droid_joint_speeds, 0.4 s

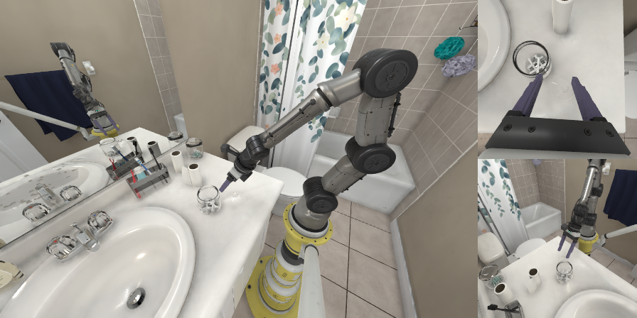R joints -21 -21 31 128 -37 20 -123, 311 69 112, 49 -3 -87, -5 -100 0, 60. Camera 45 426 566, 41 -68 -60, -86 -52 0

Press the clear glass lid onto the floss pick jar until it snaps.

[0.03, -0.89, 1.06, -0.08, -1.00, -0.16, 0.96, 0.20]
